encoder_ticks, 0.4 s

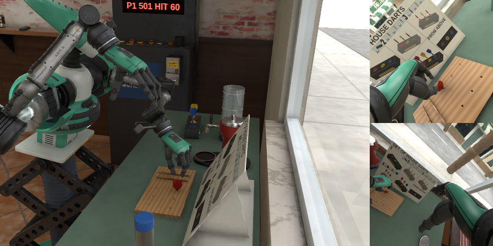R joints 111 79 -49 117 92 -105 36, 403 -328 405, 0 0 -100, 100 0 0, 96, tips 15 -12 123, 21 106 124, 4 106 125, -13 107 122, -28 104 102. L joints 86 15 -87 103 39 -72 66, 487 -131 86, 8 -6 -100, -89 45 -10, 12, tips 15 -28 124, 15 -66 125, 6 -43 74, -10 -40 66, -21 -39 60. Torso joints 198. Base. Camera 662 -1153 669, -14 92 -36, 99 16 2
3312,2949,1490,3374,3100,849,2460,96,15,-12,123,21,106,124,4,106,125,-13,107,122,-28,104,102,3032,2218,1057,3221,2491,1232,2802,12,15,-28,124,15,-66,125,6,-43,74,-10,-40,66,-21,-39,60,198,0,0,2048

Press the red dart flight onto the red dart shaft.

3312,2948,1491,3374,3100,848,2460,96,15,-12,123,21,106,124,4,106,125,-13,107,122,-28,104,102,3021,2222,1052,3219,2478,1244,2805,12,15,-28,124,15,-66,125,6,-43,74,-10,-40,66,-21,-39,59,198,0,0,2048
